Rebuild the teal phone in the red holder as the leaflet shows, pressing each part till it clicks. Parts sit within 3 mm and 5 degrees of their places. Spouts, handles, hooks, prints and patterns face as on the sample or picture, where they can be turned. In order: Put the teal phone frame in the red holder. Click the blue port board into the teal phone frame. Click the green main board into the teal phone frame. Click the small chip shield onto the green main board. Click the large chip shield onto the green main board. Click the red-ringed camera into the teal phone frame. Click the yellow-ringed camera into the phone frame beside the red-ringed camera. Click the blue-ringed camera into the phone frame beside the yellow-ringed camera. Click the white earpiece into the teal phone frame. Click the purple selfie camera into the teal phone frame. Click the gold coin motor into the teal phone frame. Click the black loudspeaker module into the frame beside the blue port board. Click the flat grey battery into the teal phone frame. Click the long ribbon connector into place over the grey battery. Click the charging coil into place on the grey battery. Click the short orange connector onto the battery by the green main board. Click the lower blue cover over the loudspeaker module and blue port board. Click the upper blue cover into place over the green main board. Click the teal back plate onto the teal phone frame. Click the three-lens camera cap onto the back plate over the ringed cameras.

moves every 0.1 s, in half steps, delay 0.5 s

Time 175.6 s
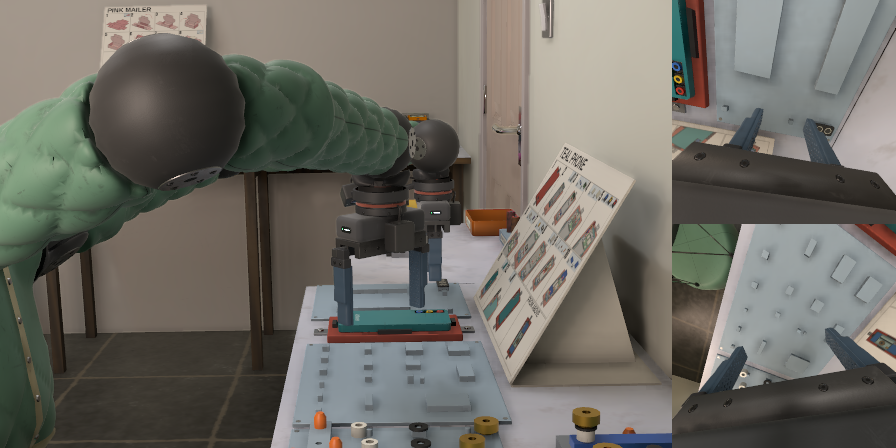C510 R511584555500600500579500561110e461508440 L540597660500600499504501600057e440549738

hold
L498496499
hold
hold
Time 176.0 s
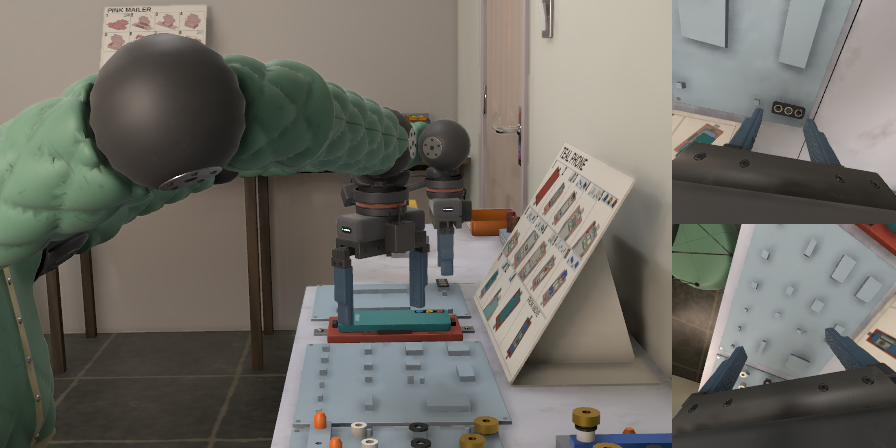C510 R511584555500600500579500561110e461508440 L546599673500600499503501600057e438551740

L490514500
L484528501500502500500
L489524501
L494512501
L497504498
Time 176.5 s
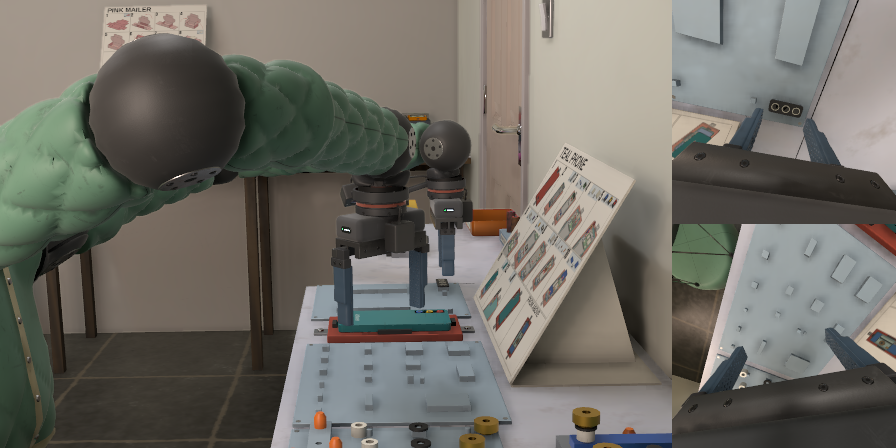C510 R511584555500600500579500561110e461508440 L546599674501600500503500600057e438551740

hold
hold
L498496499500500500491
hold
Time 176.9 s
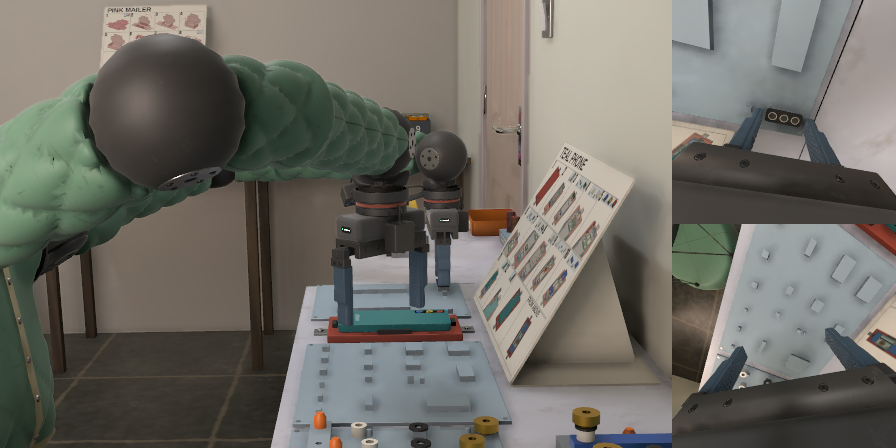C510 R511584555500600500579500561110e461508440 L544604674500600500504500600057e436553741

hold
hold
hold
hold
L497490498
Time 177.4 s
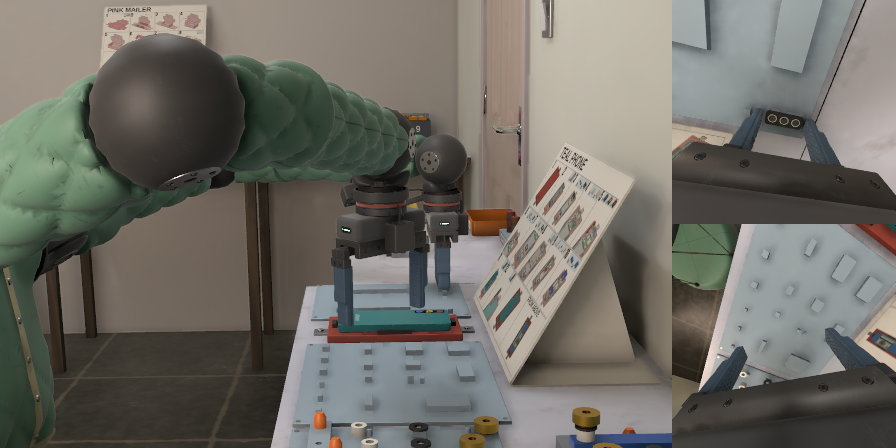C510 R511584555500600500579500561110e461508440 L544605674500600500504500600057e436554741

L495484496500502500500
L494480485500512500500
L492480471500524500500
L491480460500532500500e521480489
L489484456500536500500e527478485
L489486456500536500500
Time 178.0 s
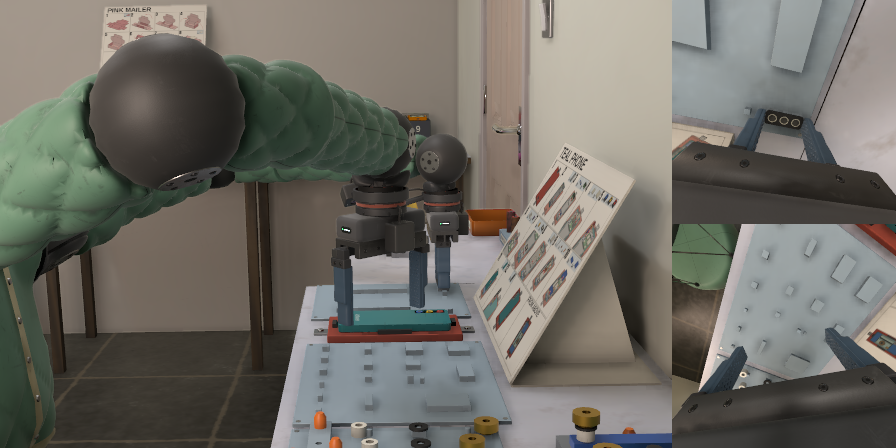C510 R511584555500600500579500561110e461508440 L544604674500600500504500600051e436553741

L489490456500536500500
L487490455500538500500
L487492455500538500500
L488494453500538500500
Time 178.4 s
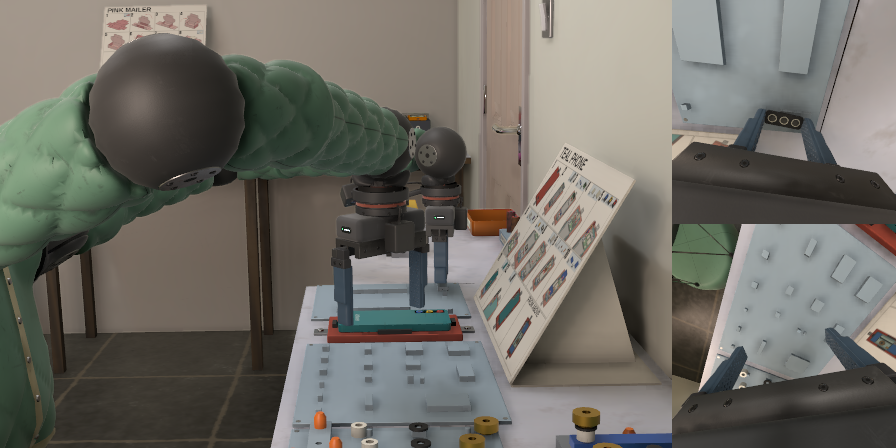C510 R511584555500600500579500561110e461508440 L543601669500600499520500598051e438552740

L490494454500538500500
L490496454500536500500e530480481
L489496456500536500500e525480484
L487494455500536500500e525482484
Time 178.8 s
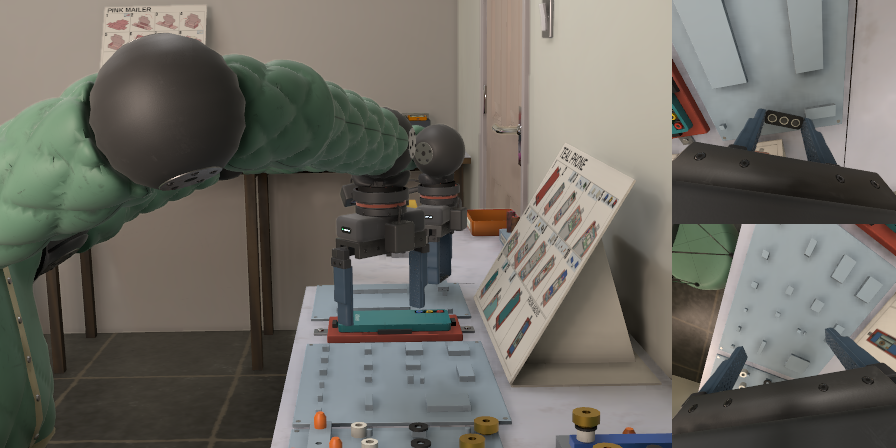C510 R511584555500600500579500561110e461508440 L541599659500600500546500589051e442549738

L487496455500536500500
L490496454500538500500
L489498456500536500500
L489498456500536500500
